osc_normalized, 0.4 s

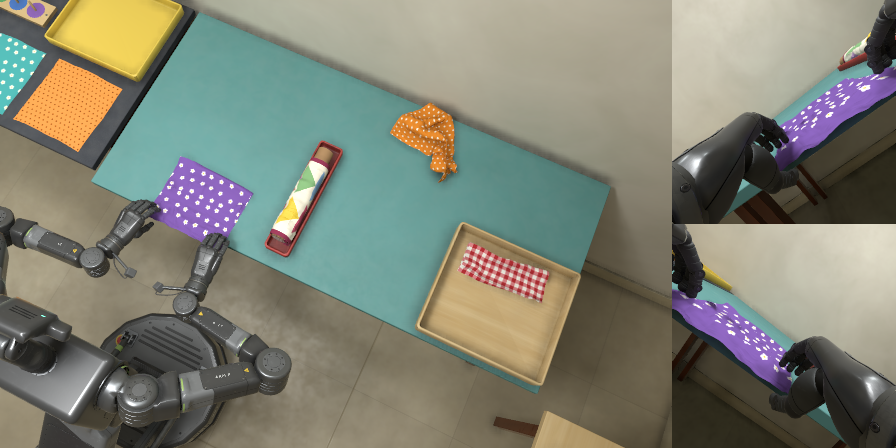R 495 -122 10, 61 9 -79, 78 12 62, 43, tips 15 18 124, 21 76 125, 4 76 125, -13 76 122, -28 78 110. L 494 92 10, 61 -8 -79, -78 10 -62, 42, tips 15 -18 124, 21 -76 125, 4 -75 125, -13 -76 122, -28 -78 109. Base. Camera 291 -616 1626, 25 11 -96, 43 -90 1

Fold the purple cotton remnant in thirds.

[0.043, 0.009, -0.020, 0.015, -0.106, 0.000, 0.05, -0.001, -0.008, 0.000, 0.000, 0.008, 0.000, 0.000, 0.008, 0.000, 0.000, 0.007, 0.000, 0.000, 0.008, 0.000, 0.053, -0.006, -0.025, -0.023, -0.095, 0.001, 0.04, -0.001, 0.011, 0.000, 0.000, -0.008, 0.000, 0.000, -0.010, 0.000, 0.000, -0.007, 0.000, 0.000, -0.011, 0.000, 0.000, 0.000, 0.000]
